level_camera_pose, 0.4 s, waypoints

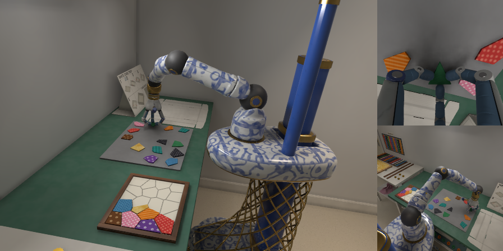R -150 569 1296, 0 100 -2, -94 1 33, 25, tips 0 -21 132, 18 10 132, -17 10 132. Base. Camera 594, 3 40 92, 100 -9 0
R463642574500600498406501533025t500500500i500500500m500500500 B500500500

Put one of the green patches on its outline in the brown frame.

R467639552500600498400500502010t500502499i496497498m504498499
